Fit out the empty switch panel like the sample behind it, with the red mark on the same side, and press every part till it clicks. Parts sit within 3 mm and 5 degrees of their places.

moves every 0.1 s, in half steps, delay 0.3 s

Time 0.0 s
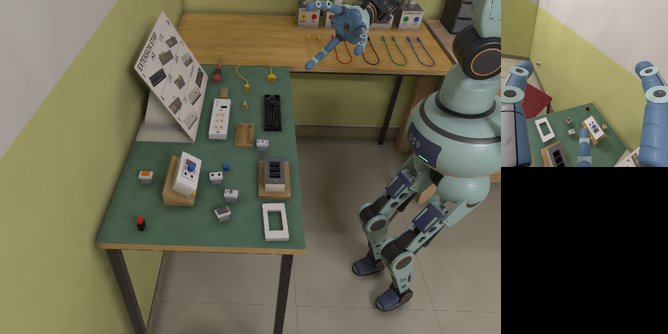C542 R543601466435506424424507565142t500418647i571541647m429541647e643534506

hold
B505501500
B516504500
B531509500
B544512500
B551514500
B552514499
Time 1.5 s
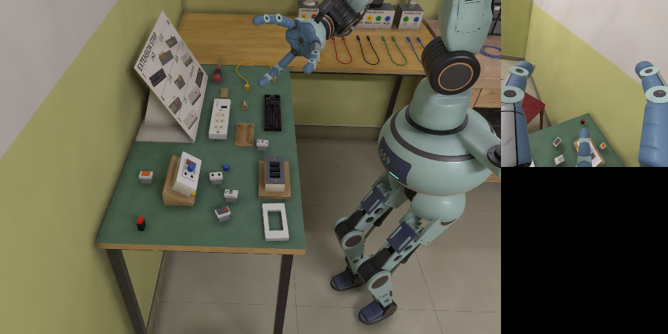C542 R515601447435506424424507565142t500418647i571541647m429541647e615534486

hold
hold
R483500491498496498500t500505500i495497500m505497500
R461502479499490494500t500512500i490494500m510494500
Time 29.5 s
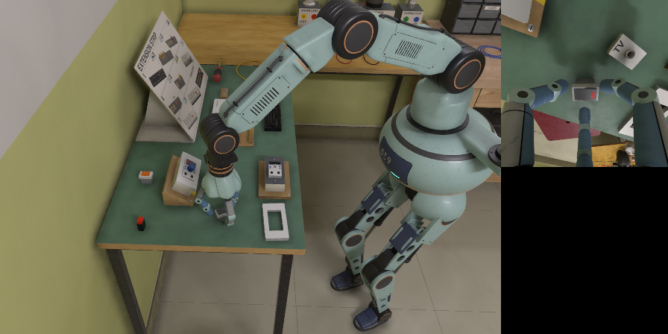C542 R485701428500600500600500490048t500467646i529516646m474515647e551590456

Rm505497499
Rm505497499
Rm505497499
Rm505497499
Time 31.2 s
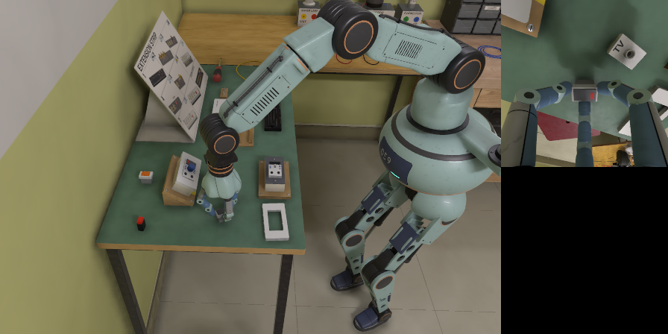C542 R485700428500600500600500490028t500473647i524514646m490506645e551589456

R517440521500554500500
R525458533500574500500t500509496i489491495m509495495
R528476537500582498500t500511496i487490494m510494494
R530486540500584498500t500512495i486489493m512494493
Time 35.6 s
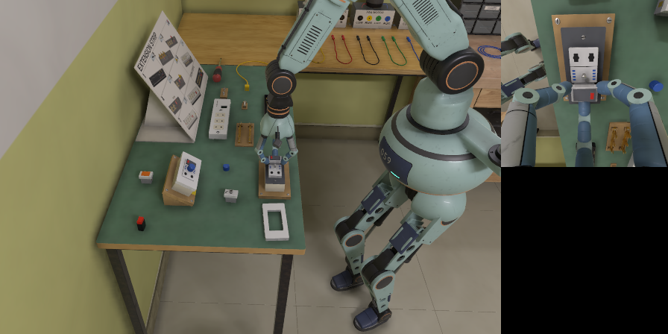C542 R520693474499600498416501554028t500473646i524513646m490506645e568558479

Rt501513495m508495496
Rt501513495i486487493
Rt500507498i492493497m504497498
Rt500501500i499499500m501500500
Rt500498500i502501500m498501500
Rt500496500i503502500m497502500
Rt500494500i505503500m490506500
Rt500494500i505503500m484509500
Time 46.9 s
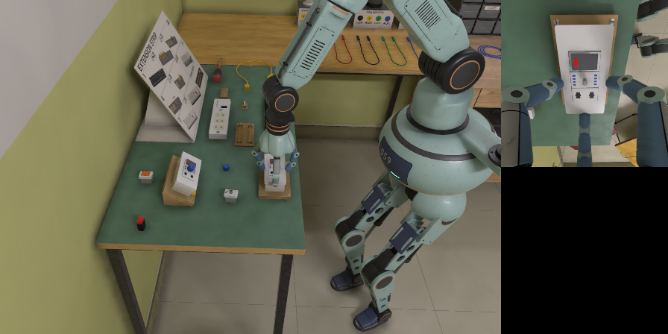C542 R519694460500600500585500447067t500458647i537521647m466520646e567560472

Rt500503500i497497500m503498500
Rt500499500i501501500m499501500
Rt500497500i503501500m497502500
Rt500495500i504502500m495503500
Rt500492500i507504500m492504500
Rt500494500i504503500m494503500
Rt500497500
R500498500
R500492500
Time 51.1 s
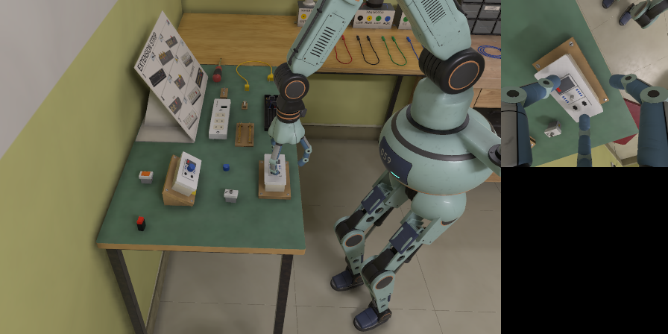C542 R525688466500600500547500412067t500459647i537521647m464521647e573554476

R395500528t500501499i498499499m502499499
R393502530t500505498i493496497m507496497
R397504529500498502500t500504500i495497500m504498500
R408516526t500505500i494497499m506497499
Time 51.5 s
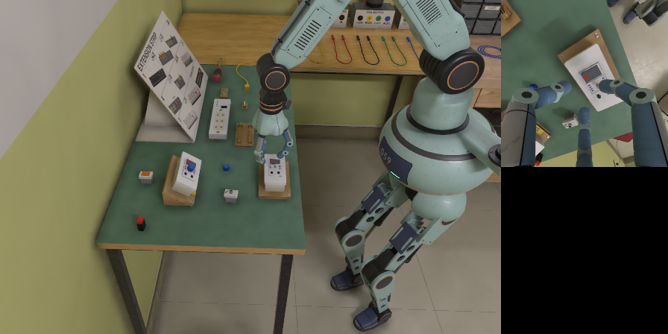C542 R512685470500600500547500412041t500473647i526515647m475514647e568557478

R429530520t500508497i490494496m510494496
R457534511t500499501i501501501m499500501
R483528503t500502500i497498500m502498500
R496516501t500497502i504502502m496502502
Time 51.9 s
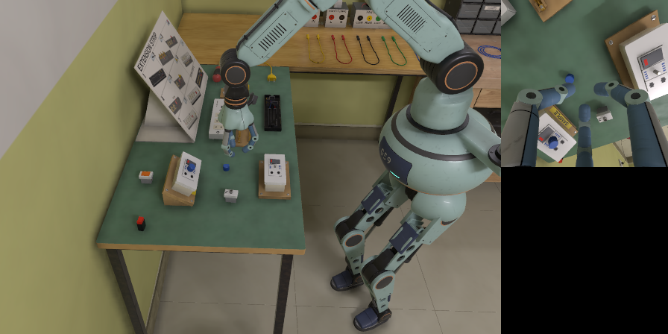C542 R488688477500600500547500412028t500478646i519511645m482511645e554572482

Ri502501501m497502501
hold
hold
R502518500
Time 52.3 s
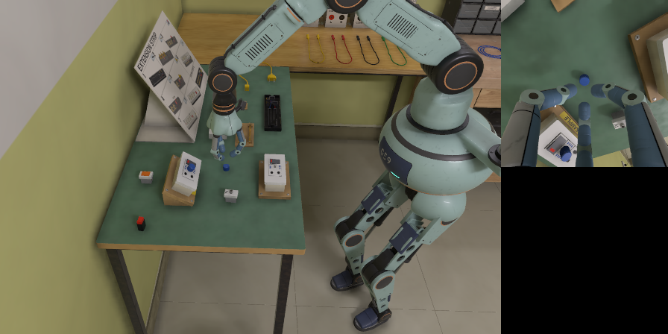C542 R484693478500600500547500412025t500479646i517510645m483510645e552576482

R502536502500500498500
R500544502
R500540500
R502532500
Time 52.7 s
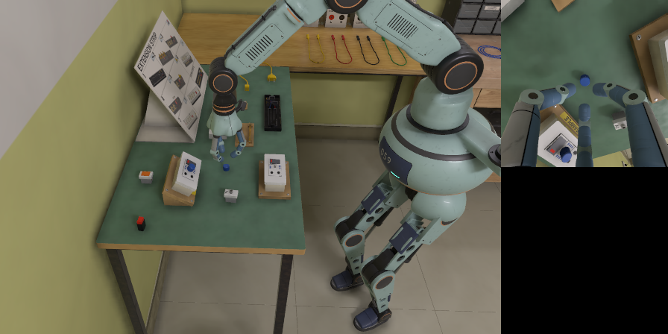C542 R484694478499600500547500412028t500478646i519511646m480511646e552576482

R502522500
hold
R500502500
hold
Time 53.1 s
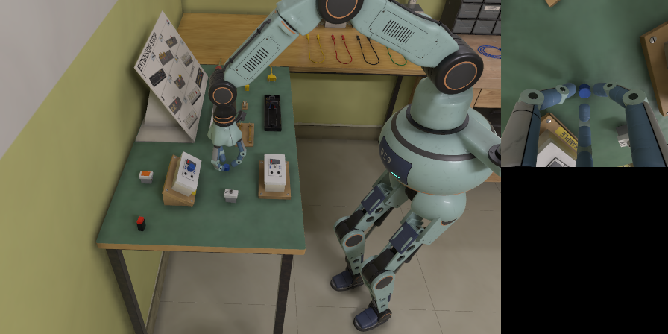C542 R484703478500600500547500412028t500478646i519511646m480511646e548582482

hold
Rt500512500i491495500m509495500
hold
Rt500505500i493496500
Rt500502498i495497497m504497497
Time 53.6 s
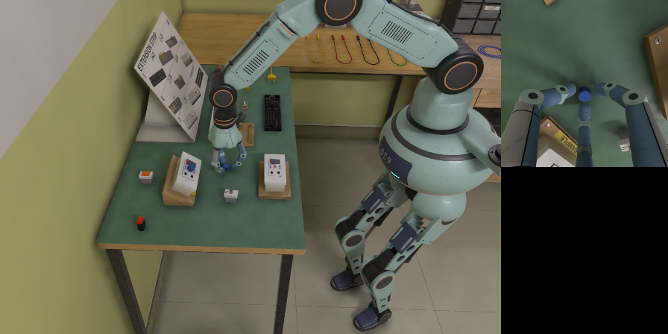C542 R484704478500600500547500412024t500480647i517510646m482510646e548582482

Rt500507496i490494494m509495494
Rt500511494i487493492m513493492
R500494500
R500480500
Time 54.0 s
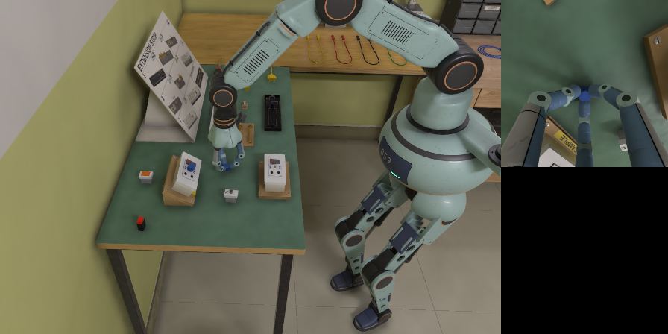C542 R484704478500600500547500412014t500486647i513507646m486507646e548582482

R502456498t500509495
R505432497
R528428491500498500500
R565442479
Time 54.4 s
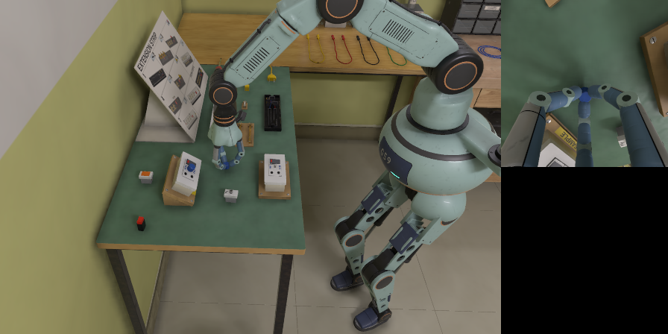C542 R484699478500600500547500412013t500487646i513507646m486507646e550579482

R591464469
R604482466
R601496467
R595500470
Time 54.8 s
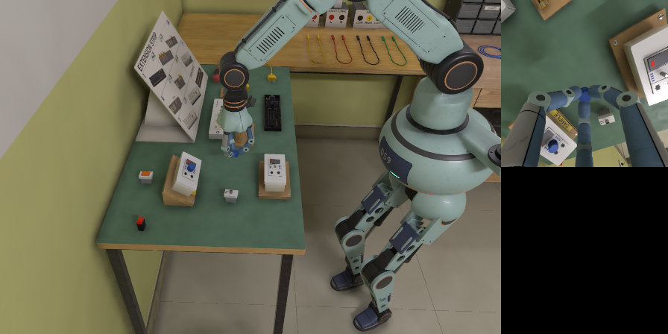C542 R497687474499600500548500412013t500487646i513507646m486507646e560565480

R573504476
R549508484
R526508492
hold
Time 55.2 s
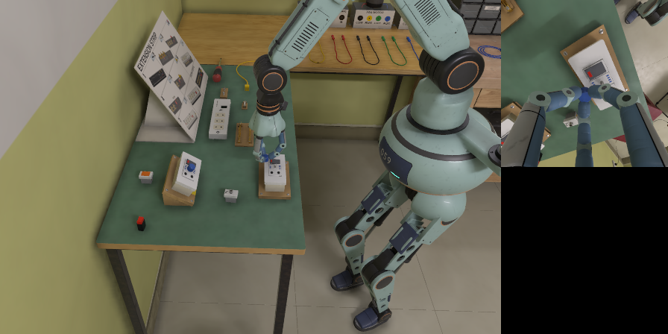C542 R516686468499600500548500412013t500487646i513507646m486507646e570556477

R500500498
hold
hold
R500502502
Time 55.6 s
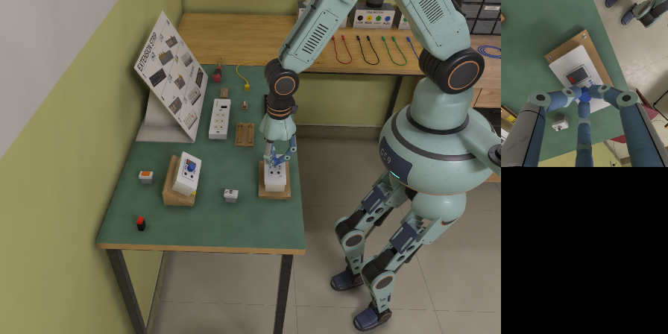C542 R520687466500600500548500412013t500487646i513507646m486507646e571555476

R497502504
R498504502
R498506500
R500508500
R500510500t500508496m513494493
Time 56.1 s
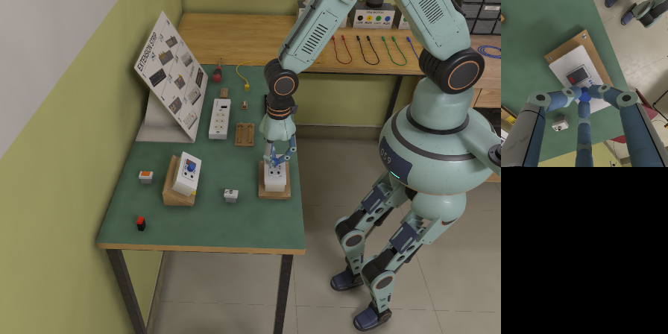C542 R519688467500600500548500412013t500487646i513507646m486507646e571556476

R500510500
R498510500
R498508500
R500508500
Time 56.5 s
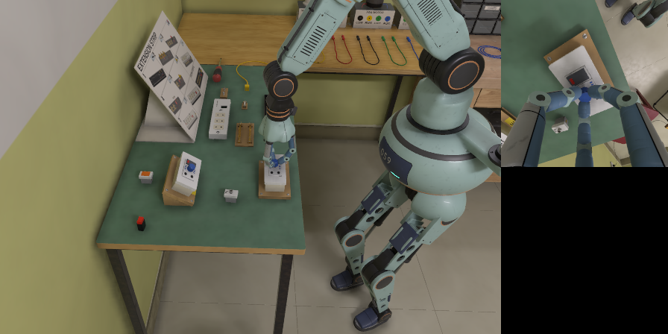C542 R519689467500600500548500412013t500487646i513507646m486508646e569557476

hold
hold
R500500500
Ri486494493
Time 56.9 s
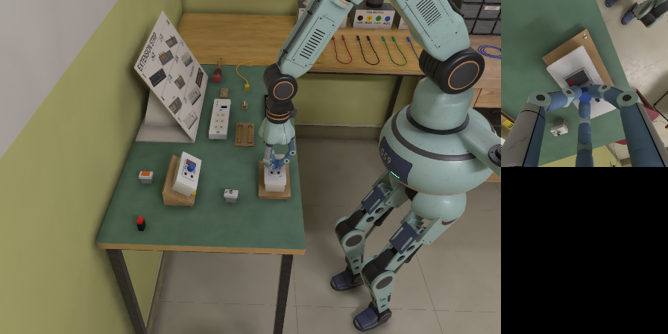C542 R519691467500600500548500412013t500487645i513507646m487508646e569557476

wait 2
Rt500507497i488494494m510494495
Rt500503499i495497498m504498498
Rt500499500i501500500m500501500
Rt500497500i502501500m498502500
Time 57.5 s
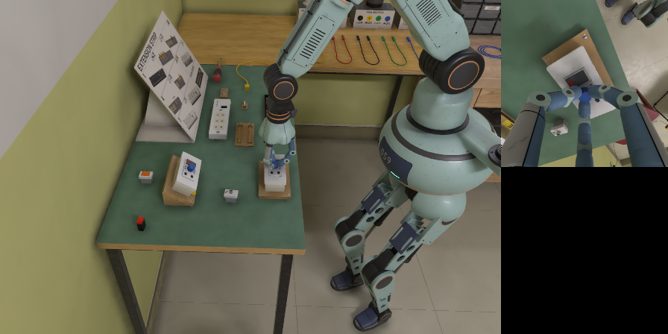C542 R519691467500600500548500412013t500487646i513507646m486508646e569557476

Rt500495500i504502500m496502500
Rt500490500i508505500m492505500
Ri508505500m494504500
Ri505503500
hold
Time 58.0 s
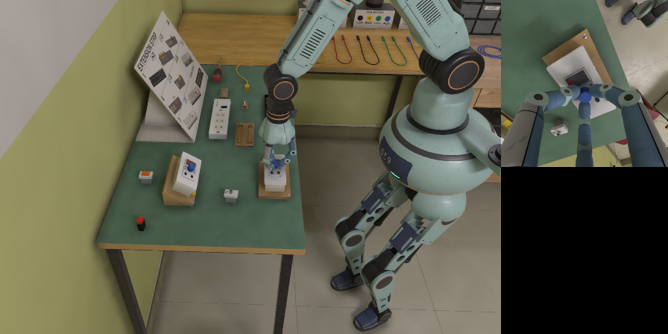C542 R519691467500600500548500412019t500483646i515508646m484509646e569557476

R500496500t500499501m499500501
R498488502
R501484504500500502500
R505486507497500504500
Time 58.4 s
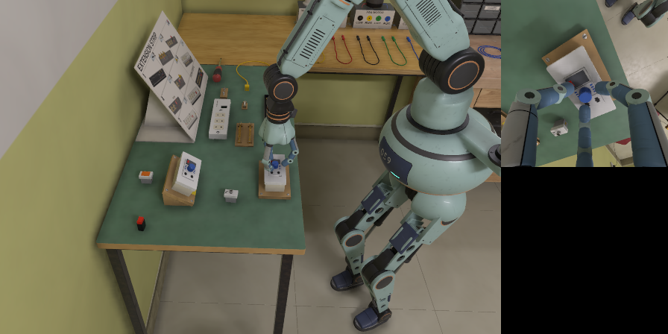C542 R519691467500600500548500412035t500475646i522512646m478513646e569557476

R511490516493502505500
R516496523489500506500
R515500521487500506500
R511504516491500505500
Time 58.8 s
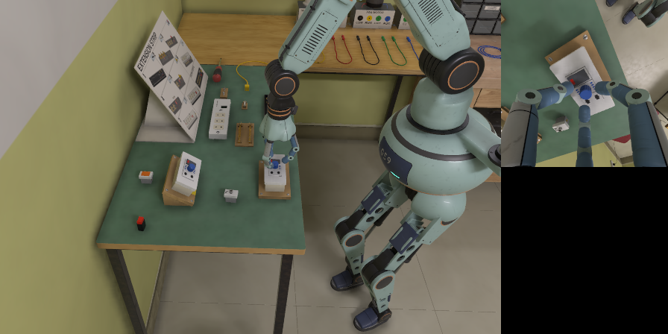C542 R520688468498600498548499412036t500474647i522512646m477513647e572554478

R506514509495500503500
R502526502
R502532498
R503542496
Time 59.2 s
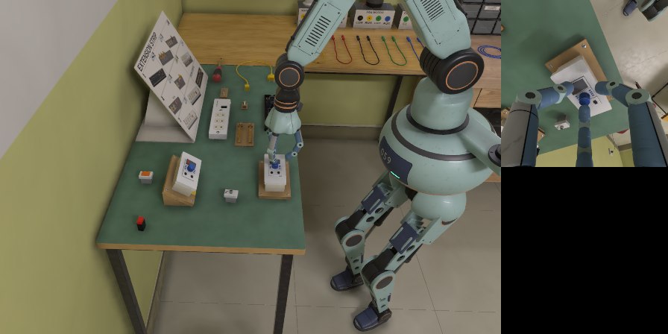C542 R523688472494599491548495412036t500474647i522512646m477513647e573553481

R504544499
R506544501m497501506
R508542503m496501509
R508538503m495501511
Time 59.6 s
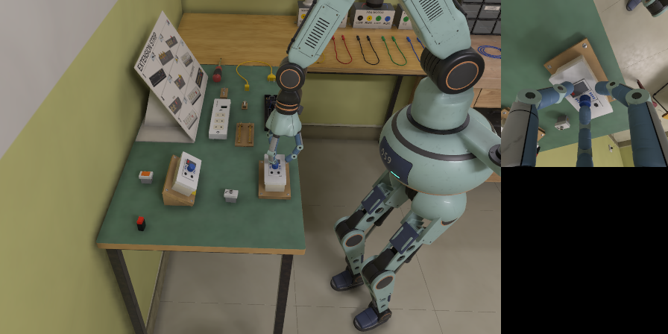C542 R522690471492599489548494413034t500474647i522512646m480513641e571554481

R507510505m494502512
R506478509m493502513
R503478509m493503509
R500488502m497502503
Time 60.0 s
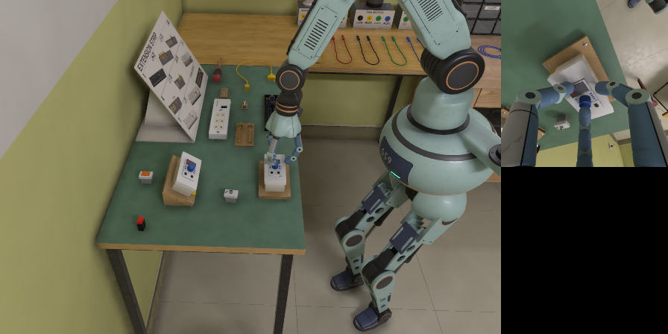C542 R522691471491599488548493413034t500474647i522512646m480512640e572554481

Rm503499497
Rm504499495
R500498500t500499500i501501500
R500488500t500487500i511507500m490506498
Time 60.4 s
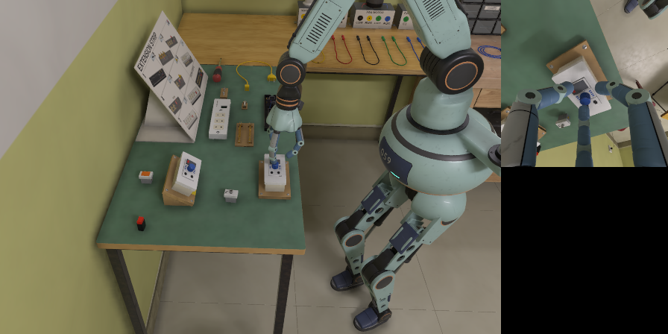C542 R523687472494599490548494412039t500474647i522512646m473515652e574552481

R500476500t500485499i512508500m488507499
R502452500499500506500t500489499i510506500
R504428501497500516500t500496500m495503500
R512408502495500530500
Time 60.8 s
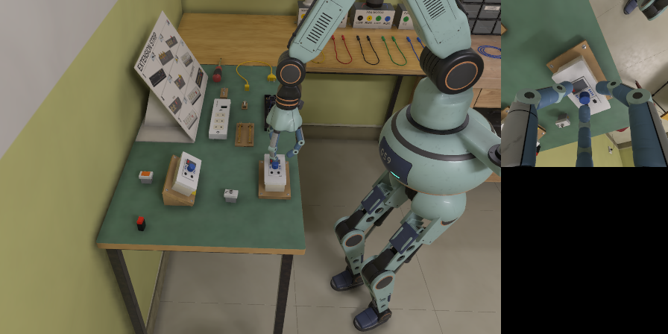C542 R523685472494599490548495412049t500467647i528516647m472516647e576551481

R520396503490500543500
R524400504492500543500
R521412506495500538500
R516436503495500526500
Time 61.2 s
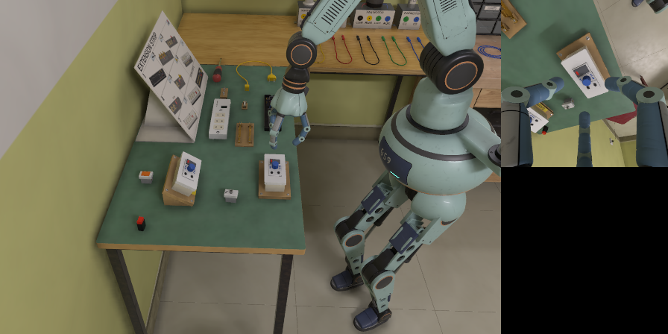C542 R524668472478597487549500413064t500460647i535520646m465520647e597539484

R510460502498500514500
R504480501499500506500
R500494500
hold
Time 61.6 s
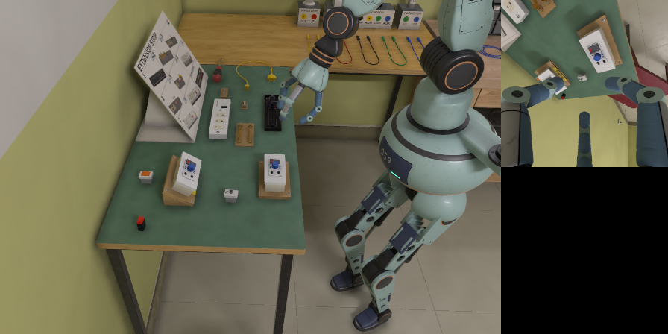C542 R528651473455588484547508412064t500460647i535520646m465520647e617534486

hold
hold
hold
hold
